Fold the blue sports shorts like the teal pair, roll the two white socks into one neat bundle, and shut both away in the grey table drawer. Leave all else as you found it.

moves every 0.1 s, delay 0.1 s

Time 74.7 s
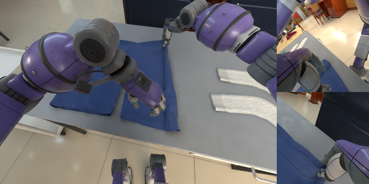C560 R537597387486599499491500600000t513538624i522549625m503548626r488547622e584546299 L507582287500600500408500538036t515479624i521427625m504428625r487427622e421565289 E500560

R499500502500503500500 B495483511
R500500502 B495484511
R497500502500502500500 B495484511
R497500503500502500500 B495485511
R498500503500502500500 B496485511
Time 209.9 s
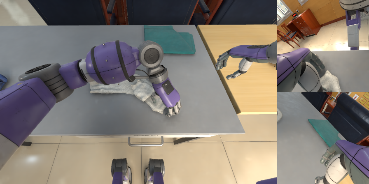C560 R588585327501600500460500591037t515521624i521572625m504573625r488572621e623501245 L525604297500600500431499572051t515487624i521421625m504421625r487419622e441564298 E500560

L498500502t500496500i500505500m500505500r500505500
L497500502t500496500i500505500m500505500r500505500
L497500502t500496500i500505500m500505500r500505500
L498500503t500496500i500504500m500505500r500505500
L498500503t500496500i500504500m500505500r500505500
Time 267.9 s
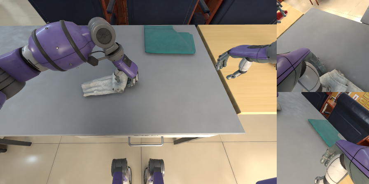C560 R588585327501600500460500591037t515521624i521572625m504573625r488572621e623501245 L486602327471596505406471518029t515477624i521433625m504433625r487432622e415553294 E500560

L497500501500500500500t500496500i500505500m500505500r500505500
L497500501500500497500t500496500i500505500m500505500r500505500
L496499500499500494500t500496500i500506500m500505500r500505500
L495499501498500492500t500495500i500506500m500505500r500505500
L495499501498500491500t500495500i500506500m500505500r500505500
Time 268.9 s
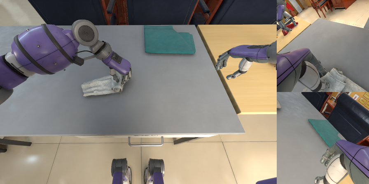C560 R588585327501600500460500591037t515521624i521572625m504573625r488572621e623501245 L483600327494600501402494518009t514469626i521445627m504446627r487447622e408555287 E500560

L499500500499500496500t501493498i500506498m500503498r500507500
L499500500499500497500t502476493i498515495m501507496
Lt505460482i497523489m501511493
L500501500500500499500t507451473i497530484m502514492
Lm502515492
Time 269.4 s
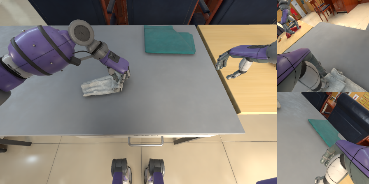C560 R588585327501600500460500591037t515521624i521572625m504573625r488572621e623501245 L483600327498600500402498518004t514466625i521447626m501449626r487452622e407556286 E500560

Lt507453473
Li496531483
Lm502516491
Lt507453473
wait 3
L499499500500499498500e497497498
L498497501499499495500
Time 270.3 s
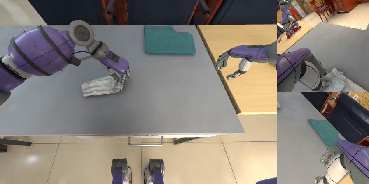C560 R588585327501600500460500591037t515521624i521572625m504573625r488572621e623501245 L483600327499600500402499518003t515466625i522447627m504448626r487452622e406555286 E500560

L496496501499498491500
L495495500498497489500
L493494501498497488500
L493495501498497488500
L493496500499497488500
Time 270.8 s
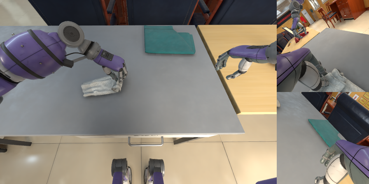C560 R588585327501600500460500591037t515521624i521572625m504573625r488572621e623501245 L481598328517599498402517514003t515465625i522447626m504448626r487452622e401558280 E500560

L494497500499497488500
L494497500499497488500
L493497500499497488500
L493498500499497488500
L493500499498497488500
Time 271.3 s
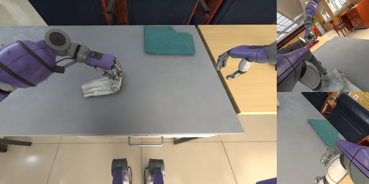C560 R588585327501600500460500591037t515521624i521572625m504573625r488572621e623501245 L478595328541591497409541507002t515465625i522447626m504448627r487453622e398561272 E500560

L492501499499496488500
L491501499500496488500
L490501499500495489500e494505486
L490502499500495489500e495504487
L492502499500497491500
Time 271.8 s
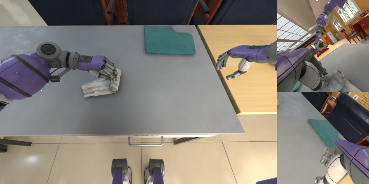C560 R588585327501600500460500591037t515521624i521572625m504573625r488572621e623501245 L474595327558581500419558500002t515464625i522447626m504447627r487453622e395565264 E500560

L495502499500498494500
L498501499
hold
hold
L500500500
hold
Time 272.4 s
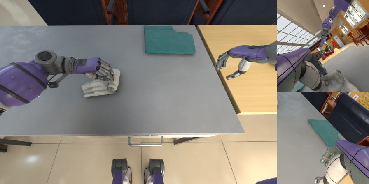C560 R588585327501600500460500591037t515521624i521572625m504573625r488572621e623501245 L472596327564577502423564498002t515464624i522447626m504448627r487453622e395566263 E500560

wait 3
L499501500500499498500
L498503500500499497500
L495504500500499497500
L493504500500498496500
L493503499500498497500
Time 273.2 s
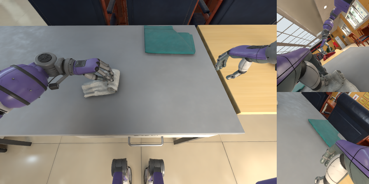C560 R588585327501600500460500591037t515521624i521572625m504573625r488572621e623501245 L471597327567574503426567497002t515464624i522447626m504448627r487453622e395568261 E500560

L493502499500498498500
L492500499500498499500
L491500499500498499500
L492501499500498499500
L492501499500497500500
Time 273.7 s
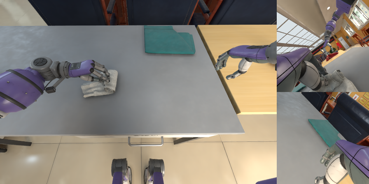C560 R588585327501600500460500591037t515521624i521572625m504573625r488572621e623501245 L467597327569572506428569495002t515464624i522447626m504448627r487453622e393567258 E500560

L492501498500497500500
L493501498500498500500
L494501498500498500500
L496500499
L498500500500499500500
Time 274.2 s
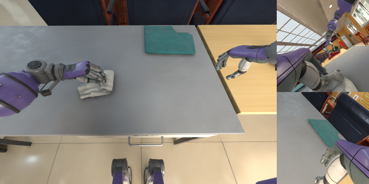C560 R588585327501600500460500591037t515521624i521572625m504573625r488572621e623501245 L463598326569572509429569491002t515464624i522447626m504448627r487453622e391566254 E500560

hold
hold
hold
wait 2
L499500500499500507500t506458476i496529485m502515491r500499500
L499499499498500514500t503476489i498511494m501501496r499488501
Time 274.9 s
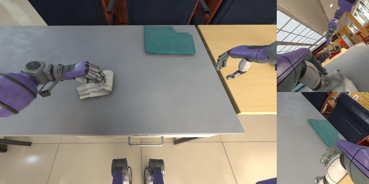C560 R588585327501600500460500591037t515521624i521572625m504573625r488572621e623501245 L462598326566575509426566490002t514464624i522447626m503448626r487453622e391565254 E500560

L498498499497500517500t501506499i499486500m501481499r498474501
L498500499497500518500t501523500i499472500m500473500r499470500
L498500500498500518500t501528501i499476498m501477499r501480499e493480509
L497499500498500517500i499482497m501487499r502490498
L496499500497500517500t500507500i500495499m501497500r502496499
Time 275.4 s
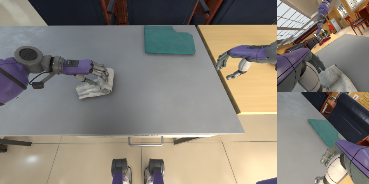C560 R588585327501600500460500591037t515521624i521572625m504573625r488572621e623501245 L460598325538593505408538488053t515487624i521420625m504419625r487421622e387555258 E500560

L497500499497500518500t500499500i500500501
L497500499498500518500t500498500m500501500
L497500499498500516500
L497500500498500515500i500501500
L498500500498501514500
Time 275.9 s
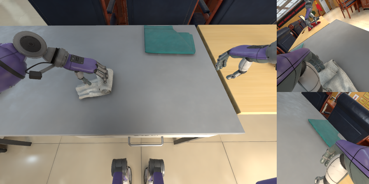C560 R588585327501600500460500591037t515521624i521572625m504573625r488572621e623501245 L457598325506600501401507487053t515487624i521419626m504420625r488419622e388550264 E500560

L498500500498500512500
L498499500498500510500
L499496500499500506500
L500492500500500504500
L500487499500500504500i501500499
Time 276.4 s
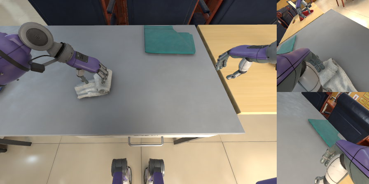C560 R588585327501600500460500591037t515521624i521572625m504573625r488572621e623501245 L456596325490600499401490487053t515487624i521420626m504420625r488419622e389549269 E500560

L501483500499500505500
L503482501499501505500
L506482502499502505500
L508483504499502506500i499500501
L510485505499502506500e510492518
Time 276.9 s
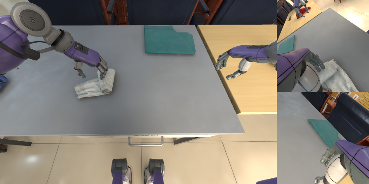C560 R588585327501600500460500591037t515521624i521572625m504573625r488572621e623501245 L457587326480598498403480489053t515487624i521420625m504420625r488419622e393546275 E500560

L509489504500502504500e509493515
L507492503500501503500
L503497502
L501499501
hold
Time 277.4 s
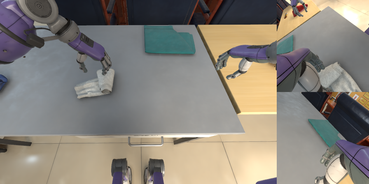C560 R588585327501600500460500591037t515521624i521572625m504573625r488572621e623501245 L460583327476597498404475491053t515487624i521420626m504420625r488419622e396544280 E500560

hold
hold
hold
hold
hold
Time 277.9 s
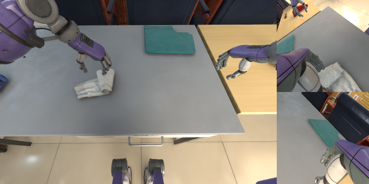C560 R588585327501600500460500591037t515521624i521572625m504573625r488572621e623501245 L460583327476597498403476491053t515487624i521420626m504420625r488419622e396545280 E500560

hold
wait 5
L501501501500499499500t500504500i500496500m500496500r500496500
L503503502500497497500t500509500i500490500m500490500r500490500
L505505502501495496500t500514500i500486500m500486500r500486500
L505507503501494495500t500517500i500483500m500483500r500484500
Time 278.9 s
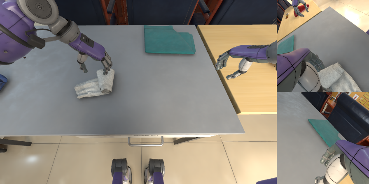C560 R588585327501600500460500591037t515521624i521572625m504573625r488572621e623501245 L461584328479598497403478488065t515493624i521413626m504413625r488412622e395546279 E500560

L505509503501493494500t500516499m500484500r500488500
L503510502501493494500i500491498r500491500
L502510501501495495500r500494500
L502510500501497496500m500499500
L501511500501497496500
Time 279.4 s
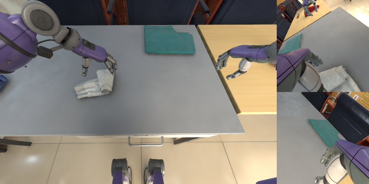C560 R588585327501600500460500591037t515521624i521572625m504573625r488572621e623501245 L464589329489599497404488477096t515511623i521398625m504395625r488395622e394549275 E500560

L500511500502497496500
L500511500501497497500
L500511500501498497500
L500511500
L500512500500500499500
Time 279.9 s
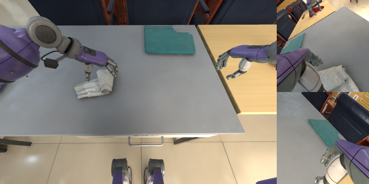C560 R588585327501600500460500591037t515521624i521572625m504573625r488572621e623501245 L464595329495600499404495472096t515511623i521398625m504395625r488394622e392551272 E500560

L500512500500500499500
L500511500
L499511500
L500510500
L500508500500500499500
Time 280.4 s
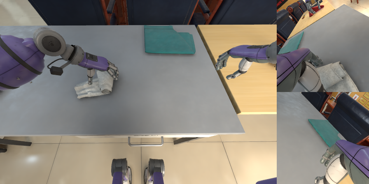C560 R588585327501600500460500591037t515521624i521572625m504573625r488572621e623501245 L464602329496600499404496472096t515511623i521398625m504395625r488394622e393554271 E500560

L500506500
L500503500
hold
hold
hold
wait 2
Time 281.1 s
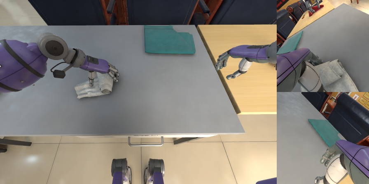C560 R588585327501600500460500591037t515521624i521572625m504573625r488572621e623501245 L464604329497600499404497472096t515511623i521398625m504395625r488394622e393554270 E500560

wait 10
L499500497t500493501i500501500m500504500r500503500
L498500494t500487501i500507500m500510500r500509500
L497500493501500499500t500486501i500509500m500512500r500511500
L497500494501500498500t500488500m500512500r500511500
L497500496501500497500t500496500i501508499m500511500r500511500
L497499499501500496500t500495500i500502500m500505500r500509500
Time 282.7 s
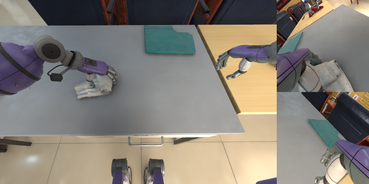C560 R588585327501600500460500591037t515521624i521572625m504573625r488572621e623501245 L463603326499600500404499472072t515495625i521408626m504409625r488407622e390553267 E500560

L496498499501500494500i500503500m500504500r500504500
L495498499502500493500m500501500r500505500
L495497499502499492500t501487500i500508500m500504500
L495497498502499491500t500499500i500502500m500501500r500501500
L495497498503500490500t500493500i500503500m500504500r500503500
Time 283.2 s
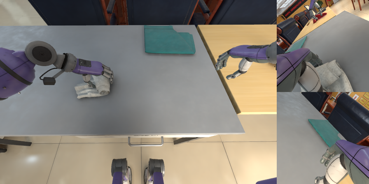C560 R588585327501600500460500591037t515521624i521572625m504573625r488572621e623501245 L461602325513599504405514471055t516486625i521416626m504415625r488416622e387552261 E500560

L495498498503501490500t499506500i500499500m500499500r500498500
L494498499503500490500m500499500
L494497499503500491500
L494496498
L493495498500500500500
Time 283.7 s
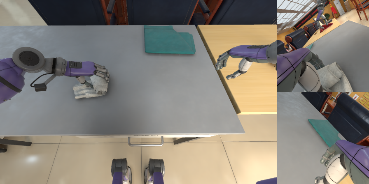C560 R588585327501600500460500591037t515521624i521572625m504573625r488572621e623501245 L458600325529595508408530473061t515491625i521415626m504415625r488414622e384552255 E500560

L492494498499500503500
L492494498499500503500
L492495497499500503500
L492496497
L492496498500500501500
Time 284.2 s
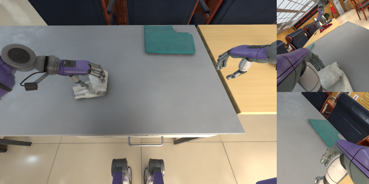C560 R588585327501600500460500591037t515521624i521572625m504573625r488572621e623501245 L454597323524597507407525473062t515491625i521415626m504415625r488414622e382548253 E500560

L491497497499500501500
L491498497499500502500e496490496
L491498497
L491498497
L491499497
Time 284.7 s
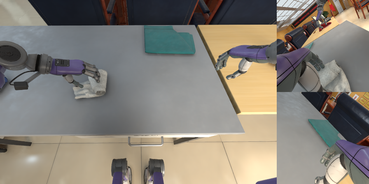C560 R588585327501600500460500591037t515521624i521572625m504573625r488572621e623501245 L449596322522597507407523472062t515491625i521415626m504415625r488414622e380544251 E500560

hold
L498500500
hold
hold
hold
L497501499500500501500
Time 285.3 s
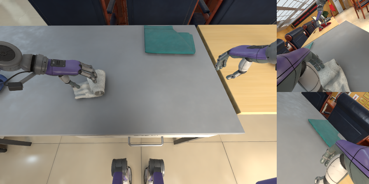C560 R588585327501600500460500591037t515521624i521572625m504573625r488572621e623501245 L447596321522597506407523472062t515491625i521415626m504415625r488414622e380543250 E500560

L494502498499500502500
L492502497499500502500
L492501498
L492500498500500502500
L493500498
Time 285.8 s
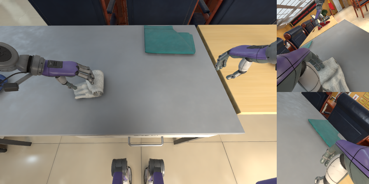C560 R588585327501600500460500591037t515521624i521572625m504573625r488572621e623501245 L443597320519598506406520472062t515492625i521415626m504415625r488414622e379542249 E500560

L493500498499500502500
L492500498499500502500
L492501498499500503500
L493501498499500503500
L493501498499500503500
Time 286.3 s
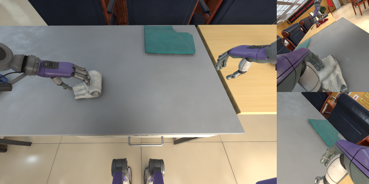C560 R588585327501600500460500591037t515521624i521572625m504573625r488572621e623501245 L439597319515599504405515472062t515492625i521415626m504415625r488414622e379540248 E500560

L493501498499500503500
L495501498
hold
L500500500
hold
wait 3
